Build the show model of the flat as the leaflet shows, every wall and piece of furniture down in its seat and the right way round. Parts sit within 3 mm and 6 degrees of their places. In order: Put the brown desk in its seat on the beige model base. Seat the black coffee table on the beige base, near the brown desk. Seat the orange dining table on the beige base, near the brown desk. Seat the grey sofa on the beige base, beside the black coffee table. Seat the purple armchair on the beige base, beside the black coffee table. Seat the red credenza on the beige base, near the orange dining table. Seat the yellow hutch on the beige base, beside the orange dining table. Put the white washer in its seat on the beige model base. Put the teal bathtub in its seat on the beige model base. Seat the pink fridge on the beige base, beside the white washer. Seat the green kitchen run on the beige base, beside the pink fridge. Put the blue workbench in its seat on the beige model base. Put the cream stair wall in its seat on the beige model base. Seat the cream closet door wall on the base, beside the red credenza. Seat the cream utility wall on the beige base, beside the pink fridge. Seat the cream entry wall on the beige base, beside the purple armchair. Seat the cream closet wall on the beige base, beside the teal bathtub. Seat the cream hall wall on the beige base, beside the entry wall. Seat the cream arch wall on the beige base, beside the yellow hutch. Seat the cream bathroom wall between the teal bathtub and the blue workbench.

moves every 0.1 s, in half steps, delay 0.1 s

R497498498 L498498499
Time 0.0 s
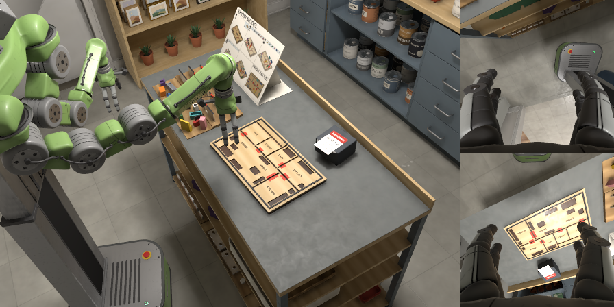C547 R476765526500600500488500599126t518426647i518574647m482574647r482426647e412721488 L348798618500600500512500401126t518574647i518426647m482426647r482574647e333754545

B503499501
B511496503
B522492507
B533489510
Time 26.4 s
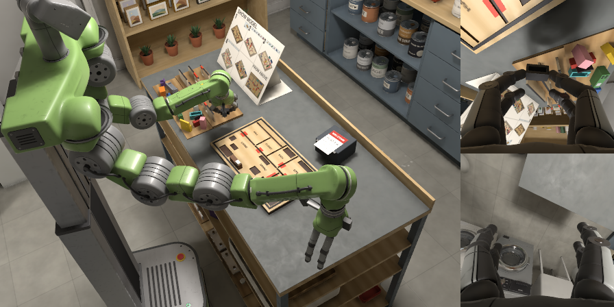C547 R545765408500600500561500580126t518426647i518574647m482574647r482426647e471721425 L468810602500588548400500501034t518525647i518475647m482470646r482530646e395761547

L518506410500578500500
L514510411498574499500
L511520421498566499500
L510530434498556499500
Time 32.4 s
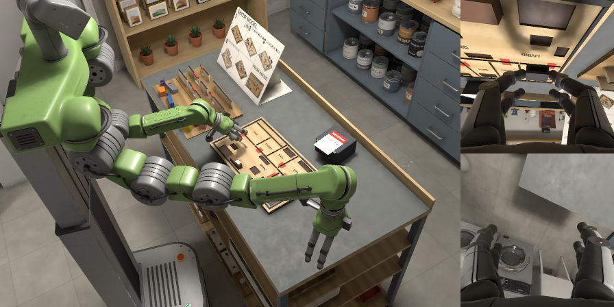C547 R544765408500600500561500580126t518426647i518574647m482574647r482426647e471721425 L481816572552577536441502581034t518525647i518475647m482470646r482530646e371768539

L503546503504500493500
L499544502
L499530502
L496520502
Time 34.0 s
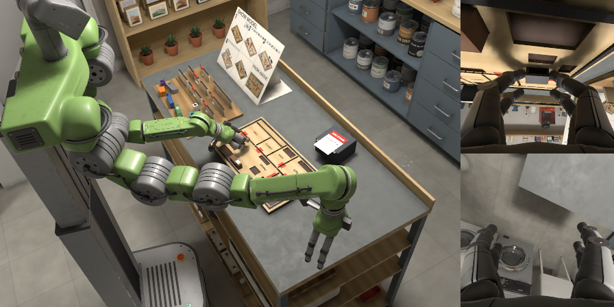C547 R544765408500600500561500580126t518426647i518574647m482574647r482426647e471721425 L482827572556573538441503581038t518527647i518473647m482468646r482532646e370771539

Lt500509500i500491500m500493500r500507500
Lm500496500r500504500
Lm500499500r500501500
Lm500501500r500499500
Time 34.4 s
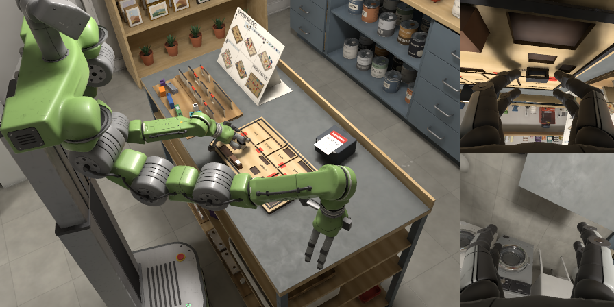C547 R544765408500600500561500580126t518426647i518574647m482574647r482426647e471721425 L482827572556573538441503581055t518536647i518465647m482463646r482537646e370771539

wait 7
L499498502t500495500i500506499m500505500r500495500
L499496502
L497486500t500495500m500505500r500495500
L497474500t500496499i500505499m500505499r500495499
L499460502t500490497i500514497m500514497r500486497
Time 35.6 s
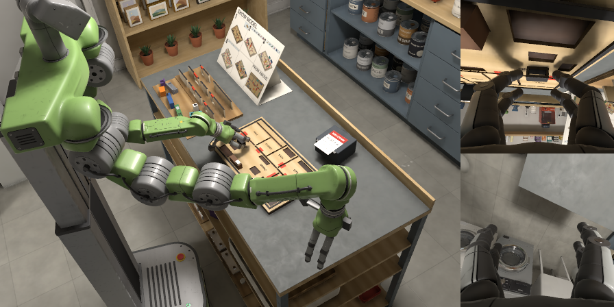C547 R545765408500600500561500580126t518426647i518574647m482574647r482426647e471721425 L482826572556573538441503581046t518531647i518469646m482468647r482532647e370771539

L497456503497498500500t501500500i500499500m500501500r500499500
L497464503493494502500t500503501
L496480502487490502500i500493502
L497492503479482503500
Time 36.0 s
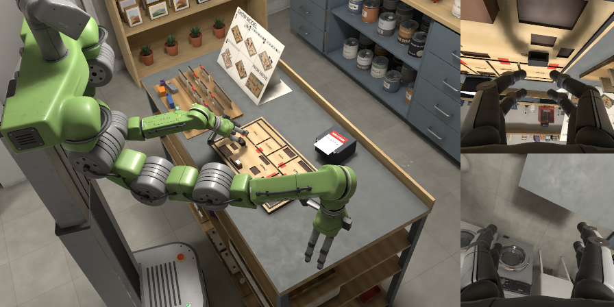C547 R544765408500600500561500580126t518426647i518574647m482574647r482426647e471721425 L482818572555574537440505580040t519528646i518473646m482473646r482527646e370769539

L496494505469474505500
L495494506459460507500
L495492509452446509500
L495492509451436510500
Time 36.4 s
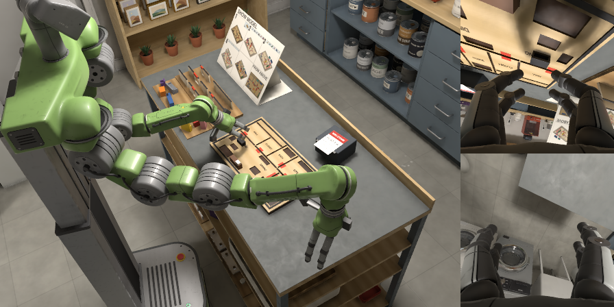C547 R544765408500600500561500580126t518426647i518574647m482574647r482426647e471721425 L481817573546583530425518564044t518530647i518470647m482470646r482529646e376767540

L495492506454432513500
L495494506458428514500
L495494506461428517500
L493494508467432519500
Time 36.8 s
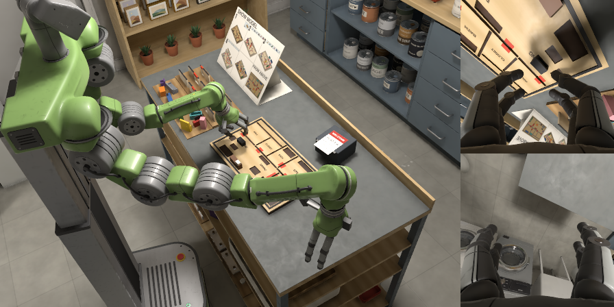C547 R545765408500600500561500580126t518426647i518574647m482574647r482426647e471721425 L480816573526595518404524513044t518530647i518470647m482470646r482530646e388762543

L493492508473438519500
L495494506480446517500
L496496505484458515500
L496498505489468512500
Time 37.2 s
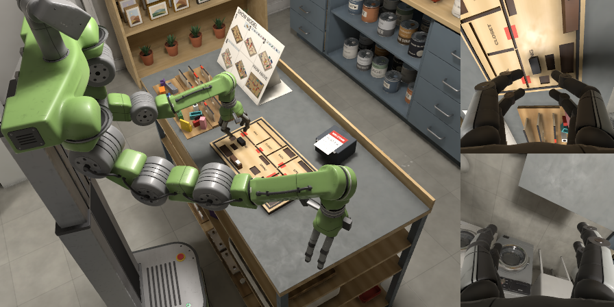C547 R545765408500600500560500580126t518426647i518574647m482574647r482426647e471721425 L479815574508600506407509465044t518530647i518470647m482470646r482530646e400755547

L497498503493478508500
L499500502496488505500
L497502500497494503500
hold
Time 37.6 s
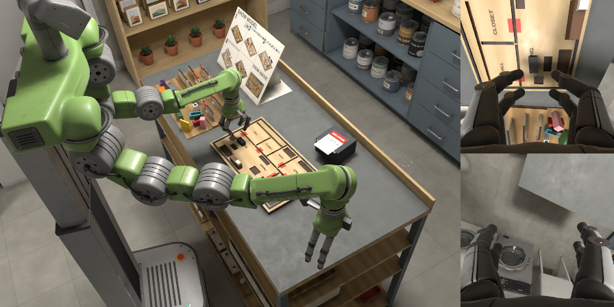C547 R545765408500600500560500580126t518426647i518574647m482574647r482426647e471721425 L478815575500600501414501449044t518530647i518470647m482470646r482530646e404752549

hold
hold
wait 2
L500510503500498500500t500495500i500505500m500504500r500496500
L502522504500496500500
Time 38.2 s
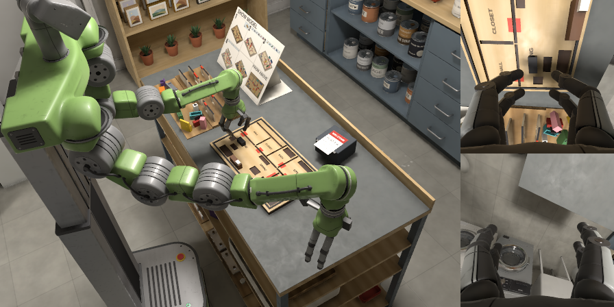C547 R545765408500600500561500580126t518426647i518574647m482574647r482426647e471721425 L478815575500600500415500447044t518530647i518470647m482470646r482530646e405752550

L505540507500492500500t500495500i500505500m500504500r500496500
L506550508500490497500i500504499m500503499r500497499
L503548505t500490497i500515495m500515496r500486496
L500536503500496500500t500498499i500502499m500501500r500499500
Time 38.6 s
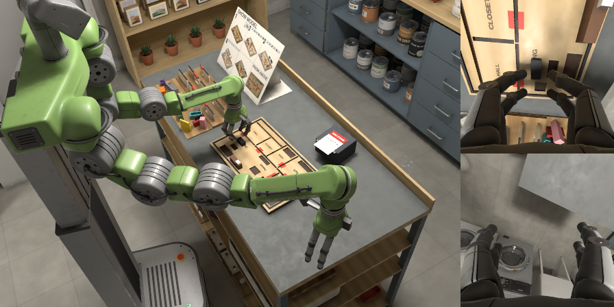C547 R545765408500600500561500580126t518426647i518574647m482574647r482426647e471721425 L480824576500600500418500443031t518524647i518476646m482476646r482524646e407754550

L499522502500498500500t500493498i500510498m500509498r500491498
L499510502t500505501i500494502m500495502r500505502
Lt500504502i500494502
Lt500505502m500494502
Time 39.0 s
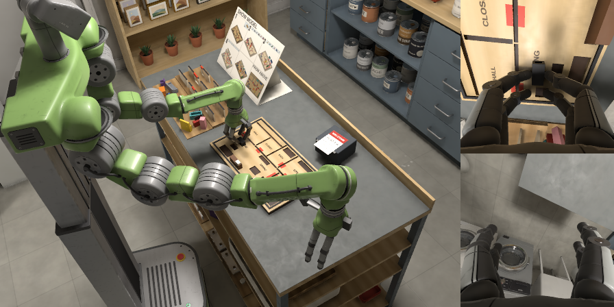C547 R545765408500600500561500580126t518426647i518574647m482574647r482426647e471721425 L480829576500600500419500442023t518521645i518481645m482481645r482520645e407756551

hold
hold
Lt500491499i500508500m500503500r500497500
Lt500491499
Lt500493500i500507500m500503500
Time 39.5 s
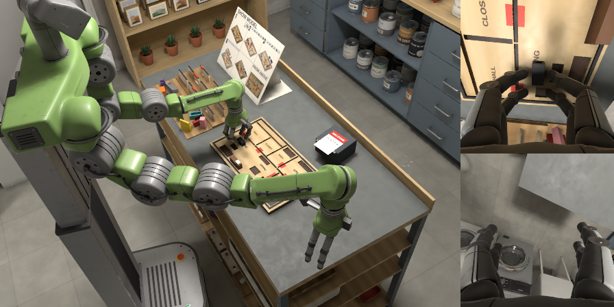C547 R545765408500600500561500580126t518426647i518574647m482574647r482426647e471721425 L480829576500600500419500442027t518521647i518478647m482477647r482523646e407756551

Li500504500
Lt500497500i500506499
Lt500496500i500508499
L497500500t500494499i500510498
Li500512497
Lt500493497i500513496
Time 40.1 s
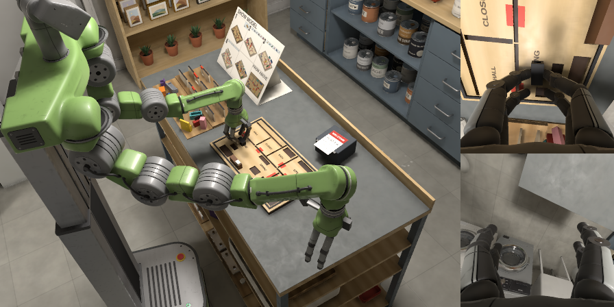C547 R545765408500600500561500580126t518426647i518574647m482574647r482426647e471721425 L480829576500600500419500442016t518515648i518484648m482480646r482520646e407756551

Lt500492496i500513495
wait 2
L497488500
L497474500
L493458499
L490448496500502500500
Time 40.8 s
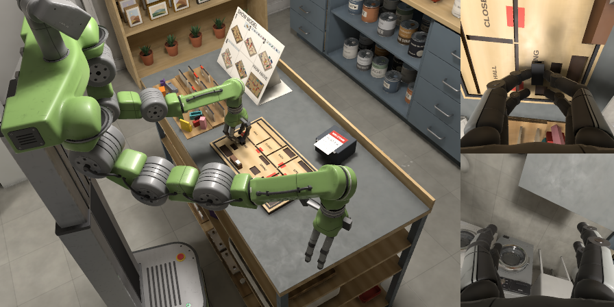C547 R545765408500600500561500580126t518426647i518574647m482574647r482426647e471721425 L480826576500600500418500442015t518516647i518484648m482480646r482520646e407755551

L483454493502504501500
L478470491502504501500
L474490488502506501500
L474506488502506501500
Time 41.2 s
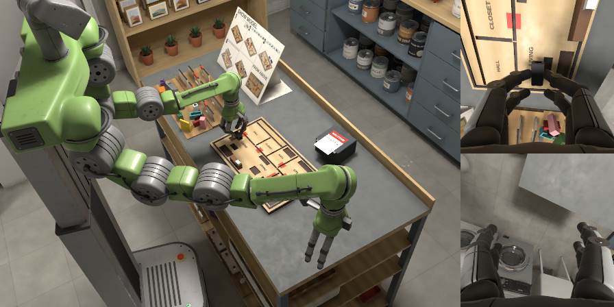C547 R544765408500600500561500580126t518426647i518574647m482574647r482426647e471721425 L477818574500600501417500444015t518516647i518484648m482480646r482520646e403753549

L477526490502506501500
L484538494
L489538498499502502500
L494528500
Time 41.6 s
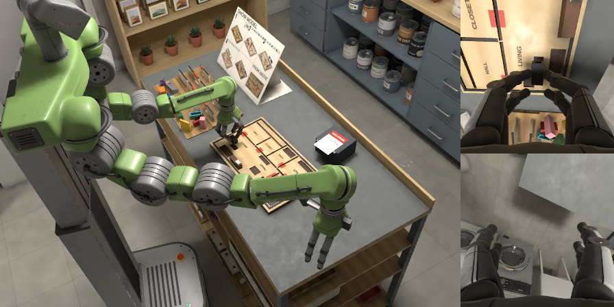C547 R544765408500600500561500580126t518426647i518574647m482574647r482426647e471721425 L472822572499600502415500447015t518516647i518484648m482480646r482520646e399755547

L497518500
L497508500
L497502500
hold
